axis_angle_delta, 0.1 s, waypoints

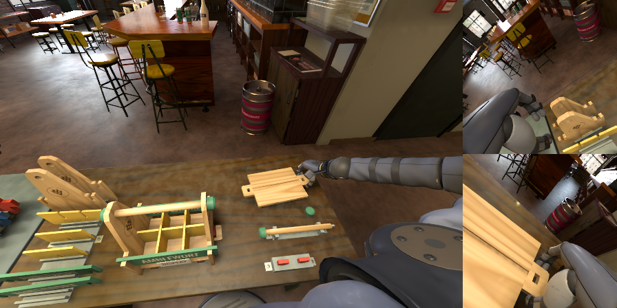R 431 -496 31, 0 0 -100, 99 -14 0, 48, tips 15 14 124, 23 77 125, 7 77 125, -10 41 65, -21 39 59. L 594 412 366, 0 0 -100, -97 25 0, 30, tips 15 -25 124, 24 -70 125, 7 -69 125, -10 -40 66, -22 -39 60. Base. Camera 125 -30 658, 65 -26 -72, -37 -93 0

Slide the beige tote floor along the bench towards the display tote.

right position: 0.0 0.0 -0.1; gripper: 3.2; thumb: 0.1 2.4 -0.5; index: -0.1 -1.2 -0.2; middle: -0.1 -1.2 -0.3; ring: 0.0 0.0 -0.5; little: 0.1 0.0 -0.4
left position: -0.1 0.1 0.0; rotation: 0.83 -0.51 0.21 0.7; gripper: 3.0; thumb: 0.0 0.0 0.0; index: 0.0 0.0 0.0; middle: 0.0 0.0 0.0; ring: 0.0 0.0 -0.1; little: 0.1 0.0 0.0
base: 0.0 0.0 0.0
